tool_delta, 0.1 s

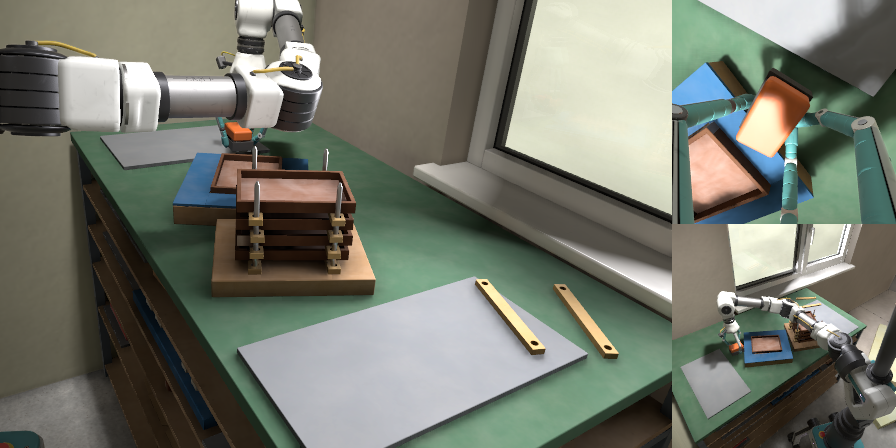R -177 431 1273, -4 100 -7, 87 7 49, 35, tips 0 -44 198, 5 13 194, -4 13 194. Base. Camera 1290, 4 44 90, 100 -8 0

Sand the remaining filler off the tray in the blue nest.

R492486501500496493485t499536492i493482494m511474490 B500500500
